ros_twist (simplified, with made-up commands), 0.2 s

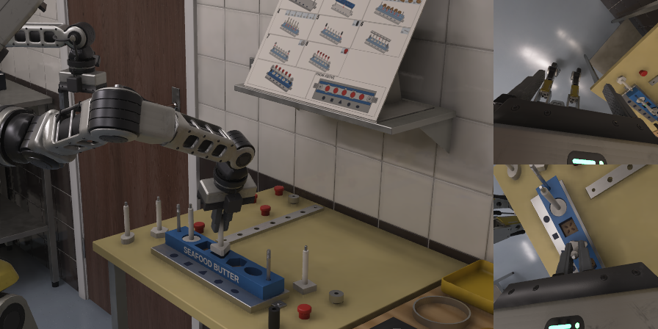R 225 -518 112, 25 30 -92, 77 -64 0, 11. L 401 -48 248, 0 0 -100, 0 -100 0, 110. Base. Camera -1106 -1205 757, 86 40 -32, 43 -90 0

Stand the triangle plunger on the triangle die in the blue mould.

right_twist: {linear: {x: 0.000, y: -0.001, z: -0.012}, angular: {x: 0.00, y: 0.00, z: 0.00}}
right_gripper: {position: 0.000}
left_twist: {linear: {x: 0.000, y: 0.000, z: 0.000}, angular: {x: 0.00, y: 0.00, z: 0.00}}
left_gripper: {position: 0.110}
cmd_vel: {linear: {x: 0.000, y: 0.000}, angular: {z: 0.00}}
